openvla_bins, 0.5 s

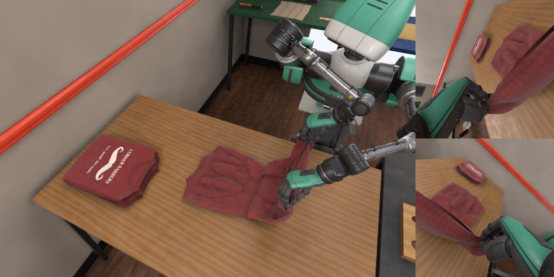R 374 9 951, 3 68 74, -90 -30 31, 0, tips 17 44 122, 22 60 125, 4 57 124, -12 53 122, -28 55 109. L 256 190 797, -13 88 46, 91 29 -30, 2, tips 15 -42 123, 21 -60 126, 4 -58 126, -12 -52 121, -28 -55 109. Base. Camera 1746, -3 -67 -74

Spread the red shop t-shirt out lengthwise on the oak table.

128 128 128 128 128 128 0 128 128 128 128 128 128 128 128 128 128 128 128 128 128 128 128 128 128 128 128 128 0 128 128 128 128 128 128 128 128 128 128 128 128 128 128 128 128 133 128
